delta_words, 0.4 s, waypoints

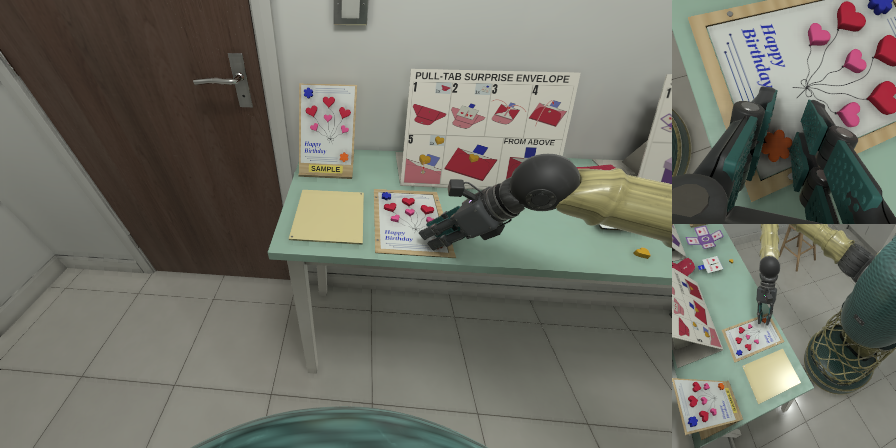R 220 445 443, -42 83 35, 64 0 76, 24. Camera 476, 0 68 73, 100 0 0

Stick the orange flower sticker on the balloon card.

R right 0 tipaway 0 open 15
